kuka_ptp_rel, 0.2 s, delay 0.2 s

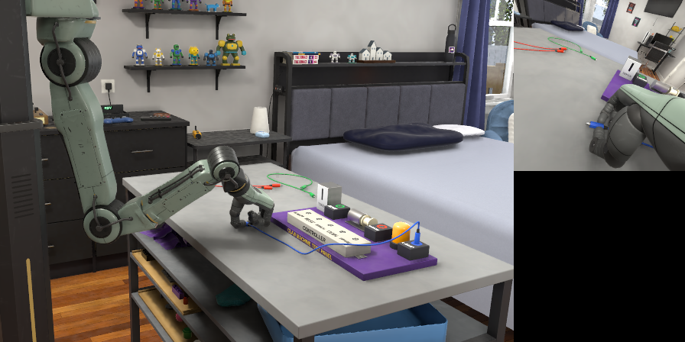R joints 50 4 121 33 -99 -18, 457 -233 -3, 7 28 -96, 97 -24 0, 0, tips 23 40 128, 25 67 130, 8 53 88, -13 48 79. Torso joints 534. Base. Camera -614 -1278 536, 70 67 -24, 69 -72 2

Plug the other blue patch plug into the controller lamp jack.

PTP_REL {A1 -0.12, A2 0.60, A3 0.71, A4 0.06, A5 -1.08, A6 0.82}
GRIP(0.0)
SET_thumb({thumb_x -0.9, thumb_y -4.7, thumb_z 3.4})
SET_index({index_x -0.6, index_y 4.6, index_z 4.4})
SET_middle({middle_x 0.1, middle_y 0.1, middle_z -2.6})
SET_ring({ring_x 0.0, ring_y 0.0, ring_z -2.6})
